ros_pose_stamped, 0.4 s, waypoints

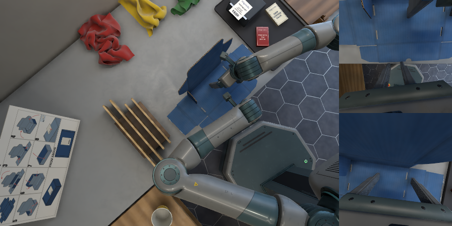R 605 118 777, 21 5 -98, 22 -98 0, 114. L 427 190 772, -1 0 -100, 31 -95 0, 35. Base. Camera 492 464 1858, 9 -6 -99, -52 -85 0
right_pose: {position: {x: 0.6052, y: 0.1180, z: 0.7767}, orientation: {x: -0.988, y: -0.110, z: -0.105, w: 0.011}}
right_gripper: {position: 0.1140}
left_pose: {position: {x: 0.4272, y: 0.1896, z: 0.7721}, orientation: {x: 0.987, y: 0.159, z: -0.004, w: 0.001}}
left_gripper: {position: 0.0350}
base: {forward: 0.0000, left: 0.0000, turn_left: 0.000}

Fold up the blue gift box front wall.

right_pose: {position: {x: 0.6053, y: 0.1179, z: 0.7558}, orientation: {x: -0.988, y: -0.111, z: -0.105, w: 0.002}}
right_gripper: {position: 0.1147}
left_pose: {position: {x: 0.4349, y: 0.1936, z: 0.7761}, orientation: {x: 0.986, y: 0.146, z: 0.009, w: 0.074}}
left_gripper: {position: 0.0353}
